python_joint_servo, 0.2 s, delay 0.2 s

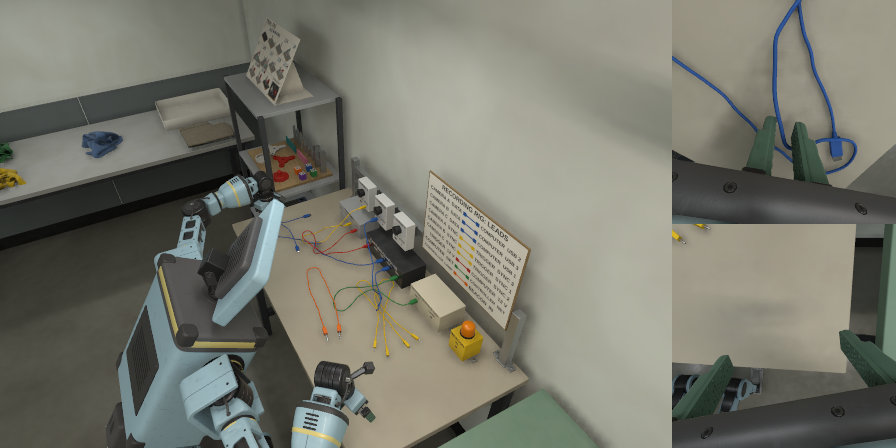R joints 140 92 -82 137 97 -89 31, 385 -372 148, 33 9 -94, 26 -97 0, 110. L joints 121 78 -83 72 91 -94 -72, 483 624 55, 2 -6 -100, -92 -40 0, 18. Torso joints 305. Base. Camera 91 -966 1310, 32 71 -63, 90 -44 -4
right.servo_j([2.435, 1.604, -1.431, 2.388, 1.692, -1.561, 0.544])
right.gripper.move(0.110)
left.servo_j([2.118, 1.368, -1.443, 1.260, 1.595, -1.636, -1.264])
left.gripper.move(0.018)
torso.move(0.305)
base.move(0.000, 0.000, 0.000)

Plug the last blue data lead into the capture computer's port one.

left.servo_j([2.175, 1.327, -1.394, 1.263, 1.575, -1.739, -1.216])
